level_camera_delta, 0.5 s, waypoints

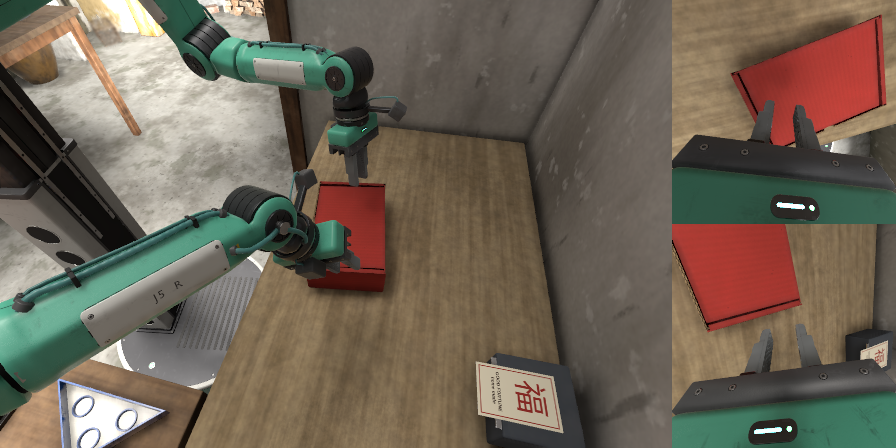R -2 491 307, 50 85 19, 87 -48 -14, 30. L 31 493 527, 10 97 -24, -57 -15 -81, 25. Base. Camera 633, -3 78 63, 100 3 0

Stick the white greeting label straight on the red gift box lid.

R622508335468525453500 L503486487506445511500 B500500500
